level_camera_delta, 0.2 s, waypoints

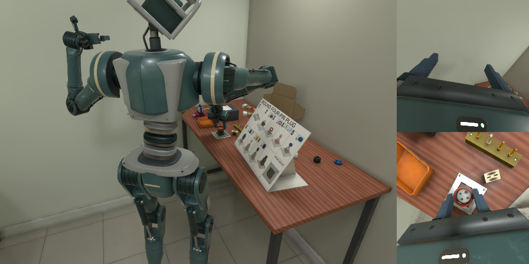R 113 612 1266, 19 91 37, 89 0 -46, 45. L -514 114 1280, 8 7 99, 100 -2 -8, 110. Base. Camera 674, -1 46 89, 100 3 0

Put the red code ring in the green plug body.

R501500501500500500494 L500500500 B500500500
